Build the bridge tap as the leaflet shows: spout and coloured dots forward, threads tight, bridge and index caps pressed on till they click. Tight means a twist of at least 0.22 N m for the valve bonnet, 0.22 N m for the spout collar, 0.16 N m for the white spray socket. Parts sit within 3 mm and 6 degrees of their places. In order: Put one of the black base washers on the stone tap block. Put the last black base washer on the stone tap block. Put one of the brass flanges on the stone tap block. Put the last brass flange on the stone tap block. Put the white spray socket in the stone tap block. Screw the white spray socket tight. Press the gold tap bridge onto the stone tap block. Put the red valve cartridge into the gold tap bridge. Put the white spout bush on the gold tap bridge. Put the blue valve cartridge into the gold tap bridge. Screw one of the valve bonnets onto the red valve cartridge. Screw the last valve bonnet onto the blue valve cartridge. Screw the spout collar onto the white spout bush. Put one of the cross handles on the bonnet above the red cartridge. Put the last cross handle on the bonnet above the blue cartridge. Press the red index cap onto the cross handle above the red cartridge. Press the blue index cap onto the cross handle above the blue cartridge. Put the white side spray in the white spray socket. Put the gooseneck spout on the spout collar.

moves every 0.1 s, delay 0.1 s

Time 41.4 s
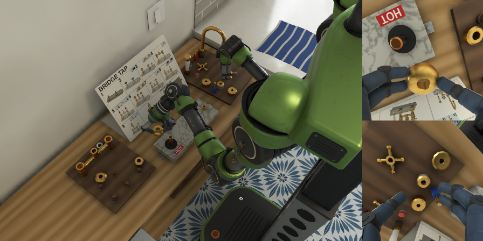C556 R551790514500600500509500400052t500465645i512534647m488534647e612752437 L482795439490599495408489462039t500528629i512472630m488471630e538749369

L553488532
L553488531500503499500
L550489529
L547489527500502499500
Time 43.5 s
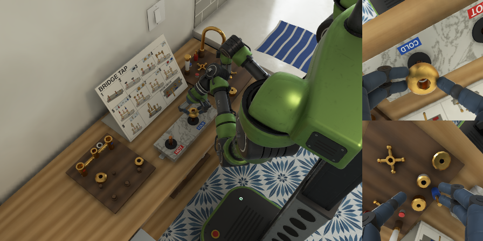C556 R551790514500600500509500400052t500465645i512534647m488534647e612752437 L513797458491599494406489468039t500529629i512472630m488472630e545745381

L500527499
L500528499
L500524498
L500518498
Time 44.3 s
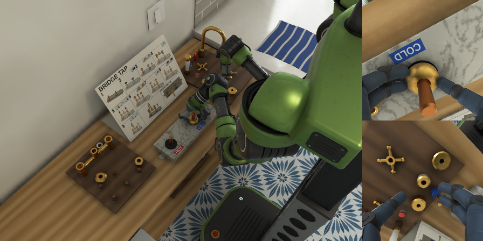C556 R551790514500600500509500400052t500465645i512534647m488534647e612752437 L513810458490599494406489468039t500529629i512472630m488472630e545745381

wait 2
L500500499t500493498i500507497m500507497
L500499499t500497499i500503499m500503499
Lt500501500i500499500m500499500
L500496499t500502500i500498500m500498500
L500487498t500503501i500496501m500497502
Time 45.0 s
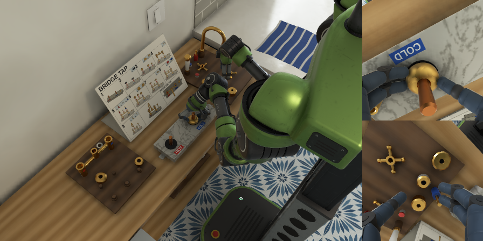C556 R551790514500600500509500400052t500465645i512534647m488534647e612752437 L513809458490599494406489468042t500530629i512471630m488470630e544745381

L501475498t500504502i500496502m500496503
L501462498t500504503i500496503
L499453498500499500500
L490451492500497500500m500499501
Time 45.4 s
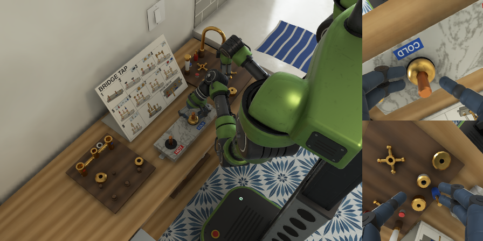C556 R551790514500600500509500400052t500465645i512534647m488534647e612752437 L513798458490599494406489467051t500535632i512467633m488467633e545746381

L478456484500495500500
L465473473500492500500
L456491466500490500500
L451503462500489500500
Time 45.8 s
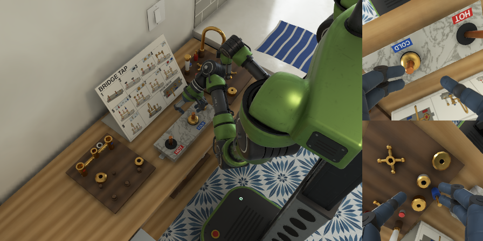C556 R551790514500600500509500400052t500465645i512534647m488534647e612752437 L503787451491599494409490460051t500535632i512466633m488466633e542747377

L449507461500488500500
L449508462500488501500
L449509462500488501500
L449509462500489501500
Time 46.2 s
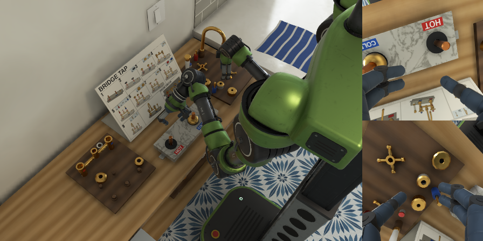C556 R551790514500600500509500400052t500465645i512534647m488534647e612752437 L487790439492599493415490449051t500535632i512466633m488466633e537748372

L449508461500488501500
L449508461500488501500
L449508461500488501500
L449508462500489501500
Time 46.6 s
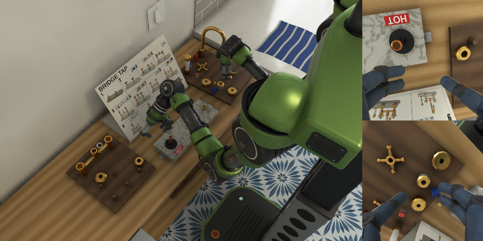C556 R551790514500600500509500400052t500465645i512534647m488534647e612752437 L469793426493599492423490437051t500535632i512466633m488466633e532748369

L449508462500489501500
L449508462500488501500
L449508462500488501500
L449508462500488501500
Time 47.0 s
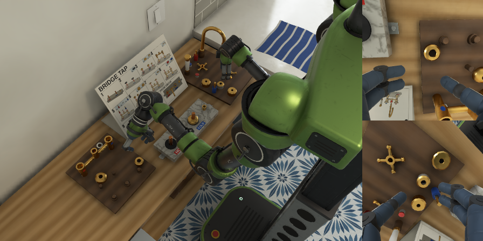C556 R551790514500600500509500400052t500465645i512534647m488534647e612752436 L448797411494599491434490425051t500535632i512466633m488466633e525747368

L449508462500488501500
L449508462500488501500
L450508462500489501500
L451508463500489501500
